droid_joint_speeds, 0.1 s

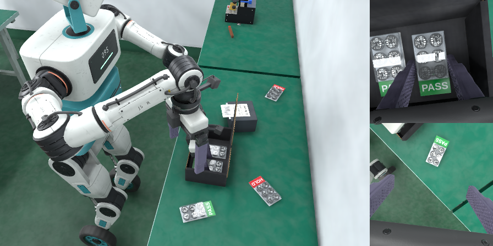R joints 117 45 -94 80 107 -107 -6, 499 -287 336, 0 0 -100, 68 -73 0, 128. L joints 72 -7 -86 61 57 -83 73, 533 -84 26, 25 2 -97, 6 -100 -1, 55. Torso joints 369. Base. Camera 628 -815 1004, -17 67 -72, 97 24 0

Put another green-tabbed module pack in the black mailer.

[0.00, 0.00, 0.00, 0.00, 0.00, 0.00, 0.00, 0.00, 0.00, 0.00, 0.00, 0.00, 0.00, 0.00, 0.00, 0.48, 0.000, 0.000, 0.000, 0.00]
